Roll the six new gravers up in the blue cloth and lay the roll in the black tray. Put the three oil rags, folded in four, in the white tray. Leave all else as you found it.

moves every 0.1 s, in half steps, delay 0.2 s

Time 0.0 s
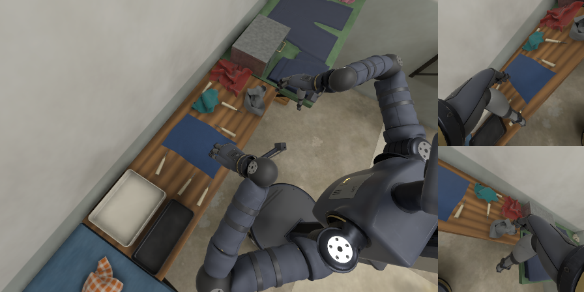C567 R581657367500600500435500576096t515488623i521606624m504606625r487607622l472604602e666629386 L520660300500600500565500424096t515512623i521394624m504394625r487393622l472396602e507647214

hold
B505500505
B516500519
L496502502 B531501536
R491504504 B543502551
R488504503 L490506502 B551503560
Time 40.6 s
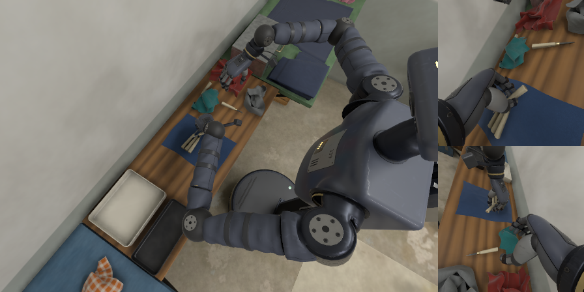C567 R527672390500600500416500446061t515510624i521586625m504585625r488585622l472586609e623624420 L499701350500600500541500409009t515467624i522443626m505444625r488448622l473446610e495652248

R499548503501466502500t500499500i500497500 L470500496498470501500
R498548505501468502500t500505500m500499500r500497500l500497500 L472498497500472500500
R500548504500470500500t501513498i500494499m500496499e472516495 L475498498500474500500
R499546503500470500500t500501500i500499500m500499500r500497500l500497500 L477500497500478500500t501488496
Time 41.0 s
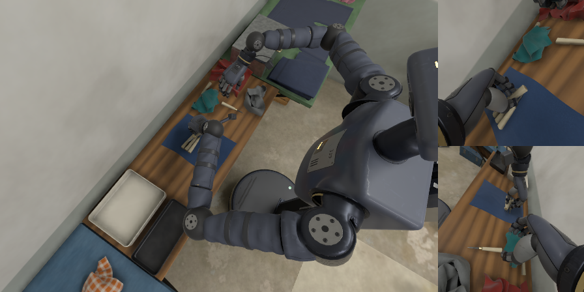C567 R527683391500600500433500426051t515515624i521581625m504581625r488581622l472583609e618630419 L491700349500600499561500421009t515467624i522443626m505443625r488448622l473446610e496653249

R499542503502472499500t500505499i500495500m500496500 L479500496501482502500
R499538503500474500500t499496501r500497500l500497500 L483500496501484502500
R499534503500476500500t500501500i500499500m499500500r500497500l500497500 L486506497500486500500
R501532502500480500500t500508499i500497500m500499500r500496500l500496500 L488512498498488501500
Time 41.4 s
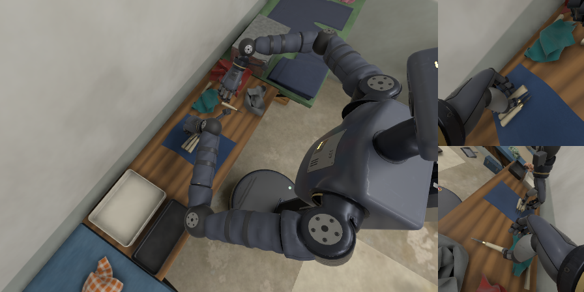C567 R527693392500600500451500413041t515521624i520577625m504578625r488578622l472580609e612634417 L486700348500600500573500432009t515467624i522443626m505444625r488448622l473446610e497654251

R498528501500482500500t500499500i501500500 L491520499500488500500
R498524501500484500500t500505500i500496500m500497500r500497500l500497500 L491526499500490500500
R500518500502488499500t500497501i500497500m500497500 L493524499500494500500
R500512500502492499500m500495500 L497520497500496500500
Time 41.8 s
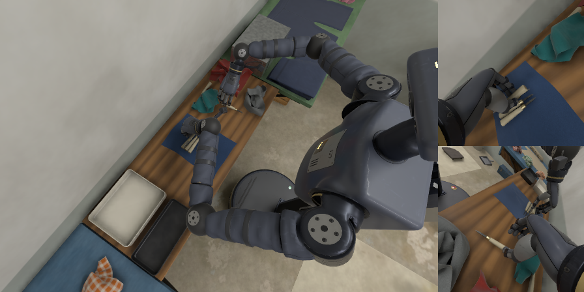C567 R526700392500600499465499406037t515524624i521574625m504577625r488574622l472576609e608637415 L484704348500600500580500440009t515467624i522443626m505444625r488448622l473446610e498656252

R500506500t500504500i500498500m500498500 L499510498
Rt501512497i500494499m500497499 L500502500
Rt500499500i501500500m500499500
Ri500502500
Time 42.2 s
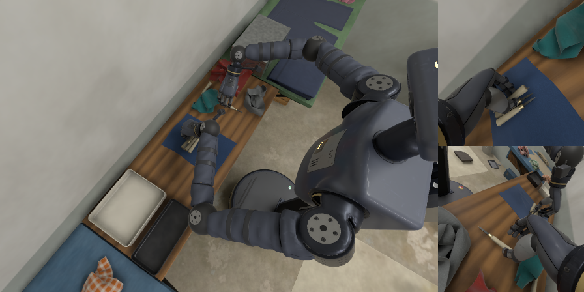C567 R526702392500600500470500405032t515525624i521571625m504573625r488572622l472574609e607638415 L483707348500600500581500442009t515467624i522443626m505444625r488448622l473446610e499657252

Lt500491498i499506498m500502499r500501500
Lt500497500i500502500m500501500r500501500
L500500500t500501500i500499500m500499500r500499500l500499500
Lt500502500i500498500m500498500r500497500l500497500
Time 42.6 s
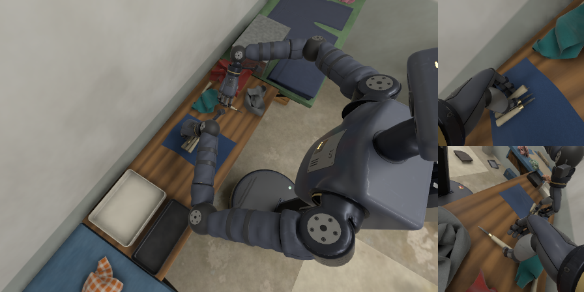C567 R526702392500600500470500405033t515523624i521571625m504572625r488572622l472574609e607638415 L483707348500600500581500442010t515468624i521443626m505444625r488448622l473446610e499657252

Lt500503499i500497499m500496499r500496500l500496500
Lt500504500i500496500m500495500r500495500l500495500
Lt500503500i500494500m500494501r500490500l500490500
Lt500501500m500495501r500492500l500493500
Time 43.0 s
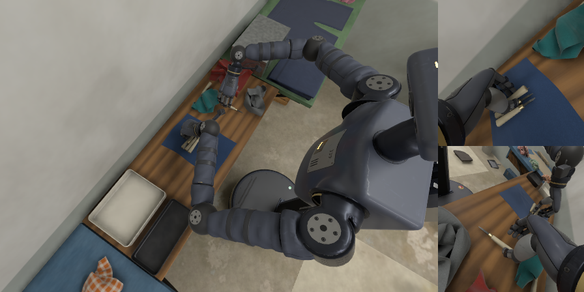C567 R526702392500600500470500405034t515523624i521572625m504572625r488572622l472574609e607638415 L483707348500600500581500442015t515470624i522440626m505441624r488445622l473443610e499657252

Lr500493500l500494500
Ll500496500
hold
hold
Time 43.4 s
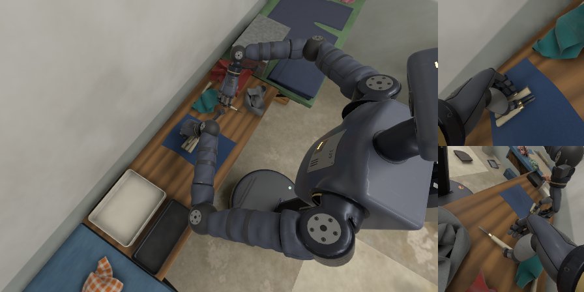C567 R526702392500600500470500405034t515523624i521572625m504572625r488572622l472574609e607638415 L483707348500600500581500442022t515472624i522435626m505435625r488435622l473435610e499657252

hold
R500502500 L499486498i499499500m500499500r500499500l500499500e493488499
R500506500 L497470497t500501500i499498500m500498500r500498500l500498500
R500508500 L495462493
